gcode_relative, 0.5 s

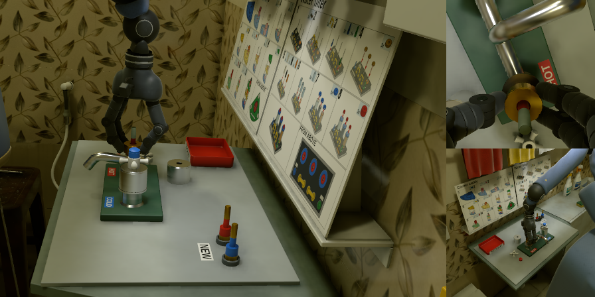R 504 66 94, -1 0 -100, -99 15 1, 29, tips 0 -26 175, 15 26 177, -15 27 177. Camera 816 -1072 510, -9 94 -33, 99 13 10

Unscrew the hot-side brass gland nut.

G91 G1 X-0.6 Y1.8 Z-0.6 A0.3 B-0.1 C50.9 S14.5
